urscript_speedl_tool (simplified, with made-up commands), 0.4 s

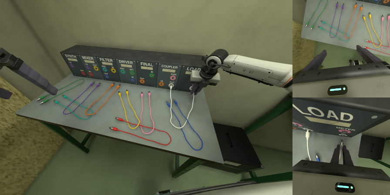R 304 418 464, 7 96 28, 97 0 -23, 13. L -375 210 233, -4 96 29, 99 0 13, 128. Base. Head -8 45. Camera 470, 0 71 71, 100 0 0

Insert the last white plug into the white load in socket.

right: speedl(in_tool([0.054, 0.001, 0.015, 0.00, 0.02, 0.00]), a=5)
right: rq_move(255)
left: speedl(in_tool([0.000, 0.000, 0.000, 0.00, 0.00, 0.00]), a=5)
left: rq_move(0)
set_base([0.000, 0.000, 0.000])
set_head([0.00, 0.00])
